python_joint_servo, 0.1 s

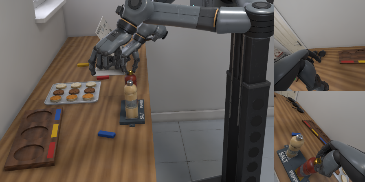R joints 23 57 -67 132 5 -73 77, 428 -99 1038, -1 0 -100, 99 11 -1, 17, tips 17 30 123, 25 64 125, 6 62 124, -14 42 56. L joints 25 77 -25 117 51 -69 72, 600 337 1222, 7 -19 -98, -91 -42 1, 46, tips 17 -4 124, 27 -88 125, 6 -44 75, -13 -40 66. Torso joints 869. Base. Camera 751 1391 1610, -21 -89 -41, -97 25 -6
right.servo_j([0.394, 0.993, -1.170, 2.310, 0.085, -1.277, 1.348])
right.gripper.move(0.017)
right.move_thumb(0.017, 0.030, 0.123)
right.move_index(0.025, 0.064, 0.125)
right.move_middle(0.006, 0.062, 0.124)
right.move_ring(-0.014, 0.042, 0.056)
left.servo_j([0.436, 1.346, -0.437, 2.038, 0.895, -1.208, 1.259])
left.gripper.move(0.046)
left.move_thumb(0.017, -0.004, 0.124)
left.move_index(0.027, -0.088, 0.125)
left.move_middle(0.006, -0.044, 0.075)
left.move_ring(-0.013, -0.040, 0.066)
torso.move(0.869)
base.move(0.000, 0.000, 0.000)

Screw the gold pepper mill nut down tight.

right.servo_j([0.370, 0.789, -1.161, 2.242, -0.015, -1.642, 1.619])
right.gripper.move(0.002)
right.move_thumb(0.021, 0.053, 0.115)
right.move_index(0.024, 0.050, 0.120)
right.move_middle(0.006, 0.052, 0.120)
right.move_ring(-0.013, 0.042, 0.057)
left.servo_j([0.436, 1.345, -0.438, 2.038, 0.893, -1.208, 1.260])
left.move_thumb(0.017, -0.003, 0.124)
left.move_ring(-0.013, -0.040, 0.067)
